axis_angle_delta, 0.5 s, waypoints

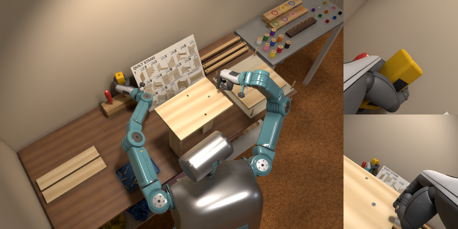R 480 -180 1225, 16 32 -93, 90 33 27, 0, tips 21 44 80, 17 48 125, 6 44 74. L 862 221 1038, 100 -7 5, -8 -100 2, 0, tips 17 -40 119, 21 -51 121, 5 -42 119. Base. Camera -243 285 2397, 48 -16 -86, -34 -94 -2

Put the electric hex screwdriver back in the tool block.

right position: 0.0 0.0 0.0; thumb: 0.0 0.1 0.0; index: 0.0 0.0 0.0; middle: 0.0 0.0 0.0
left position: -0.2 -0.1 -1.3; rotation: -0.48 0.88 0.02 0.7; thumb: 0.1 -2.2 -0.9; index: -0.1 1.9 -0.9; middle: 0.0 0.6 -0.3
base: 0.0 0.0 0.0
